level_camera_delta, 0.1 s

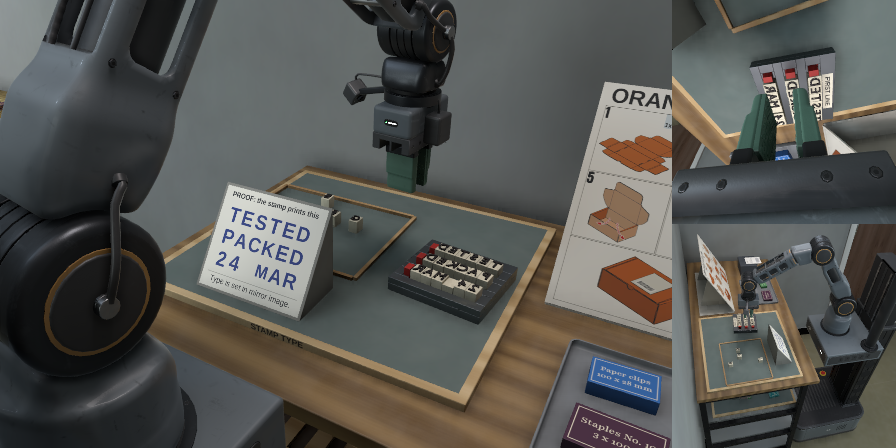R 94 314 711, 0 100 0, 59 0 81, 19. Base. Camera 469, 0 47 88, 100 0 0

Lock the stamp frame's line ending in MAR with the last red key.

R502483508500500500540 B500500500
